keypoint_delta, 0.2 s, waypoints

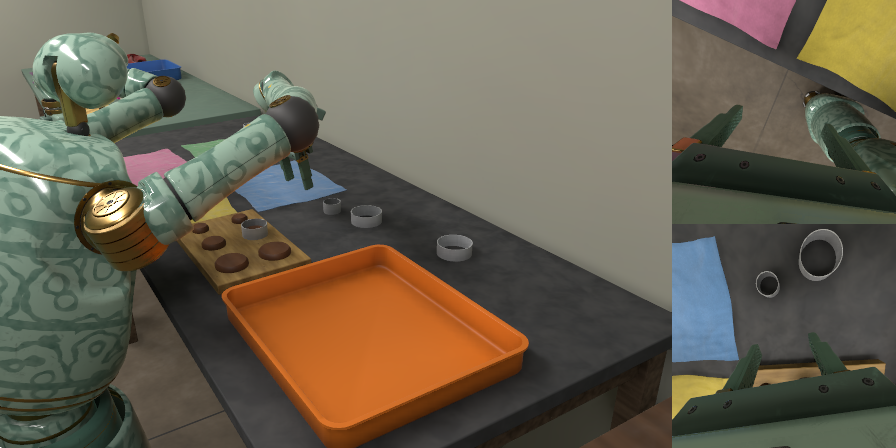R -105 492 1333, 16 98 13, 61 1 -79, 66. L -683 473 1488, 0 100 0, 64 0 -77, 110. Base. Camera 606, -2 41 91, 100 4 0

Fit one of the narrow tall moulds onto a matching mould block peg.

R529513527508496512515496517 L500500500
